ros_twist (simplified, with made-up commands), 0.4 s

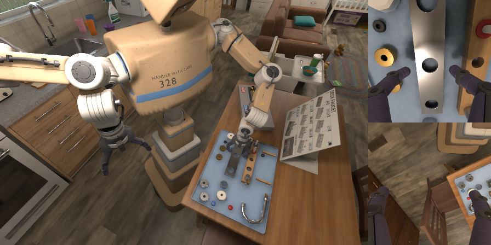R 296 -338 1163, 0 0 -100, 0 100 0, 126, tips 0 -74 146, 0 74 147. L 364 178 798, 0 0 -100, 87 49 0, 63, tips 0 40 146, 0 -39 146. Base. Camera 633 -340 1663, -55 36 -76, 57 82 -2

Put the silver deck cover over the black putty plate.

right_twist: {linear: {x: 0.000, y: -0.001, z: 0.000}, angular: {x: 0.00, y: 0.00, z: 0.00}}
right_gripper: {position: 0.126}
right_thumb: {thumb_x: 0.000, thumb_y: 0.000, thumb_z: 0.000}
right_index: {index_x: 0.000, index_y: 0.000, index_z: 0.000}
left_twist: {linear: {x: -0.001, y: -0.002, z: -0.054}, angular: {x: 0.00, y: 0.00, z: 0.01}}
left_gripper: {position: 0.063}
left_thumb: {thumb_x: 0.000, thumb_y: 0.000, thumb_z: 0.000}
left_index: {index_x: 0.000, index_y: 0.000, index_z: 0.000}
cmd_vel: {linear: {x: 0.000, y: 0.000}, angular: {z: 0.000}}
